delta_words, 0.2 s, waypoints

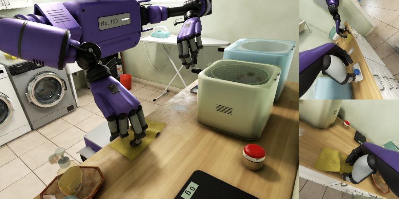R -117 487 635, -1 100 1, 70 1 -71, 54, tips 26 42 218, 42 121 219, 11 122 219, -17 71 115, -37 69 104. L 219 368 1126, 24 95 -20, 51 5 86, 56, tips 26 -41 218, 41 -122 220, 11 -123 219, -17 -70 116, -37 -68 105. Camera 515, -3 47 88, 100 7 0

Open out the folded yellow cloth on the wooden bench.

R left 4 down 2 near 13 tipaway 1 ccw 6 tipleft 1 open 2t500500500i500502501m500500500r500499501l500500500 L right 0 tipaway 0 close 1t500500500i500500500m500500500r500500500l500500500
